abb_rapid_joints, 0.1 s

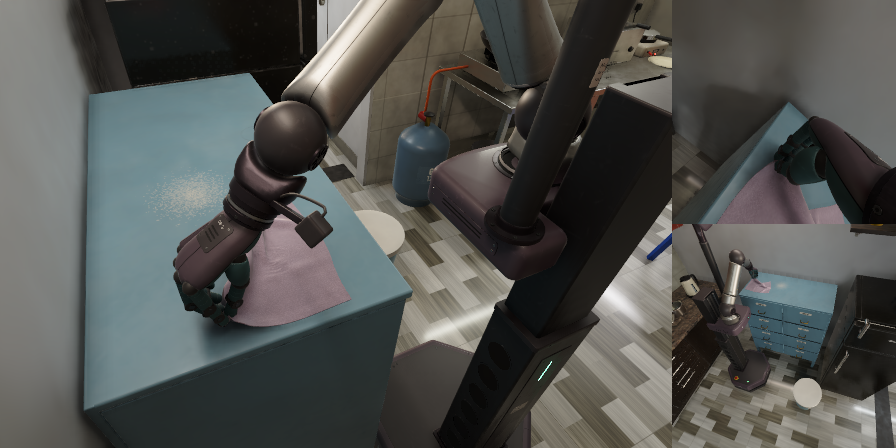R joints -78 39 29 88 -44 24 33, -37 604 1155, 0 0 -100, -13 99 0, 0, tips 14 39 125, 21 51 126, 3 50 126, -13 47 122, -28 49 109. Torso joints 856. Camera -372 610 1575, 68 -32 -66, -41 -91 2
MoveAbsJ [-77.9,38.5,29.0,88.2,-43.6,24.2,33.2], vmax, fine, tool0;
g_MoveTo 0.0;
Set_thumb [14.0,39.1,124.6];
Set_index [20.9,51.4,125.9];
Set_middle [3.4,50.0,125.8];
Set_ring [-12.8,47.1,122.0];
Set_little [-27.9,49.1,109.5];
Set_torso [856.2];

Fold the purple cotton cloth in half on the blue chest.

MoveAbsJ [-75.8,31.2,29.2,96.0,-42.0,23.3,35.4], vmax, fine, tool0;
Set_thumb [16.8,55.8,118.7];
Set_index [20.5,38.8,121.1];
Set_middle [4.6,44.4,122.8];
Set_ring [-12.7,47.8,122.0];
Set_little [-27.8,49.9,109.4];
